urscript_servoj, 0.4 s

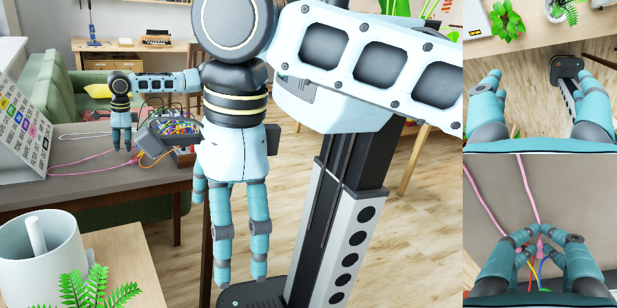R joints 33 40 -28 72 46 -89 100, 520 -380 39, 2 0 -100, -4 -100 0, 0, tips 19 -6 132, 19 7 132, -19 11 130, -19 -11 131. L joints 90 88 -77 123 -83 101 -55, 369 362 291, 0 0 -100, 0 -100 0, 112, tips 19 66 131, 19 -66 131, -19 -66 131, -19 66 131. Torso joints 758. Base. Camera 453 622 525, -28 -85 -46, -96 27 8
servoj([0.5681, 0.6958, -0.4825, 1.2534, 0.8102, -1.5594, 1.7475]) # right
rq_move(255) # right
set_thumb([0.019, -0.006, 0.132]) # right
set_index([0.019, 0.007, 0.132]) # right
set_middle([-0.019, 0.011, 0.130]) # right
set_ring([-0.019, -0.011, 0.131]) # right
servoj([1.5735, 1.5430, -1.3521, 2.1418, -1.4498, 1.7563, -0.9601]) # left
rq_move(0) # left
set_thumb([0.019, 0.066, 0.131]) # left
set_index([0.019, -0.066, 0.131]) # left
set_middle([-0.019, -0.066, 0.131]) # left
set_ring([-0.019, 0.066, 0.131]) # left
set_torso([0.758])
set_base([0.000, 0.000, 0.0000])

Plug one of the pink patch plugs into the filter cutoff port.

servoj([0.5745, 0.7069, -0.4746, 1.2788, 0.8185, -1.5878, 1.7553]) # right
set_thumb([0.019, 0.018, 0.118]) # right
set_index([0.019, -0.026, 0.110]) # right
set_middle([-0.019, -0.020, 0.113]) # right
set_ring([-0.019, 0.019, 0.112]) # right
servoj([1.5730, 1.5436, -1.3526, 2.1429, -1.4502, 1.7555, -0.9600]) # left
set_base([0.000, 0.000, 0.0001])
